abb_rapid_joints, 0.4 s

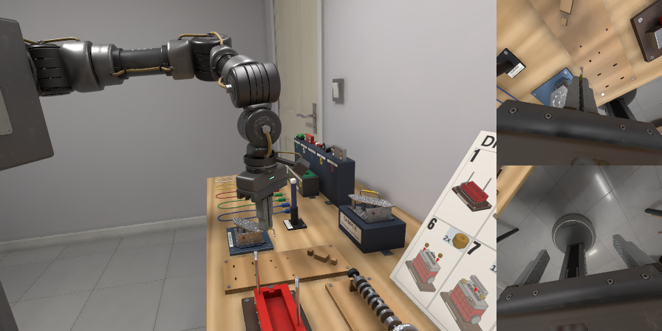R joints 146 17 -127 138 -41 25 -156, 355 -154 298, 0 0 -100, 0 -100 0, 110. L joints 93 31 -111 88 -71 3 -56, 564 271 72, 0 0 -100, -38 -92 0, 3. Torso joints 771. Base. Camera 721 -258 358, -32 91 -27, 95 31 -8
T_ROB_R: MoveAbsJ [145.8,17.4,-127.0,137.7,-41.2,25.2,-156.3], vmax, fine, tool0;
T_ROB_R: g_MoveTo 110.0;
T_ROB_L: MoveAbsJ [92.8,31.3,-110.6,87.7,-70.9,2.9,-56.0], vmax, fine, tool0;
T_ROB_L: g_MoveTo 3.2;
Set_torso [770.7];
Set_base [0.0,0.0,0.0];

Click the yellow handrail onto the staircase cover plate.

T_ROB_L: MoveAbsJ [93.9,42.4,-112.6,100.0,-70.0,-0.5,-55.5], vmax, fine, tool0;
T_ROB_L: g_MoveTo 0.2;
Set_base [0.1,0.0,0.0];
